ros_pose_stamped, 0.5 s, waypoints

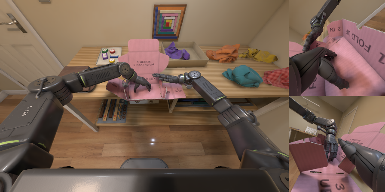R 562 -107 838, -19 68 -71, 39 72 58, 25, tips 46 87 62, 22 120 82, 3 129 86, -15 122 82, -33 104 70. L 548 15 813, 1 -2 -100, -12 99 -2, 81, tips 13 8 103, 18 -89 104, 3 -90 104, -10 -90 102, -23 -87 86. Base. Head 0 52. Camera 126 0 1294, 62 0 -79, 0 -100 0
right_pose: {position: {x: 0.5621, y: -0.1066, z: 0.8384}, orientation: {x: -0.153, y: -0.912, z: -0.344, w: 0.164}}
right_gripper: {position: 0.0246}
right_thumb: {thumb_x: 0.0463, thumb_y: 0.0872, thumb_z: 0.0623}
right_index: {index_x: 0.0224, index_y: 0.1201, index_z: 0.0816}
right_middle: {middle_x: 0.0033, middle_y: 0.1288, middle_z: 0.0856}
right_ring: {ring_x: -0.0146, ring_y: 0.1220, ring_z: 0.0816}
right_little: {little_x: -0.0335, little_y: 0.1044, little_z: 0.0701}
left_pose: {position: {x: 0.5479, y: 0.0147, z: 0.8129}, orientation: {x: -0.061, y: 0.998, z: -0.008, w: 0.004}}
left_gripper: {position: 0.0806}
left_thumb: {thumb_x: 0.0130, thumb_y: 0.0078, thumb_z: 0.1030}
left_index: {index_x: 0.0179, index_y: -0.0891, index_z: 0.1042}
left_middle: {middle_x: 0.0034, middle_y: -0.0899, middle_z: 0.1044}
left_ring: {ring_x: -0.0103, ring_y: -0.0897, ring_z: 0.1025}
left_little: {little_x: -0.0232, little_y: -0.0870, little_z: 0.0862}
base: {forward: 0.0000, left: 0.0000, turn_left: 0.000}
head: {pan: 0.000, tilt: 0.907}

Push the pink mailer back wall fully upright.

right_pose: {position: {x: 0.5327, y: -0.1090, z: 0.8273}, orientation: {x: -0.118, y: -0.920, z: -0.337, w: 0.162}}
right_gripper: {position: 0.0248}
right_thumb: {thumb_x: 0.0470, thumb_y: 0.0878, thumb_z: 0.0628}
right_index: {index_x: 0.0223, index_y: 0.1201, index_z: 0.0816}
right_middle: {middle_x: 0.0034, middle_y: 0.1289, middle_z: 0.0855}
right_ring: {ring_x: -0.0145, ring_y: 0.1212, ring_z: 0.0821}
right_little: {little_x: -0.0331, little_y: 0.1008, little_z: 0.0739}
left_pose: {position: {x: 0.5477, y: 0.0154, z: 0.8037}, orientation: {x: -0.061, y: 0.998, z: 0.003, w: 0.000}}
left_gripper: {position: 0.0805}
left_thumb: {thumb_x: 0.0135, thumb_y: 0.0058, thumb_z: 0.1034}
left_index: {index_x: 0.0181, index_y: -0.0892, index_z: 0.1044}
left_middle: {middle_x: 0.0024, middle_y: -0.0908, middle_z: 0.1064}
left_ring: {ring_x: -0.0099, ring_y: -0.0890, ring_z: 0.1022}
left_little: {little_x: -0.0233, little_y: -0.0882, little_z: 0.0858}
base: {forward: 0.0001, left: 0.0000, turn_left: 0.000}
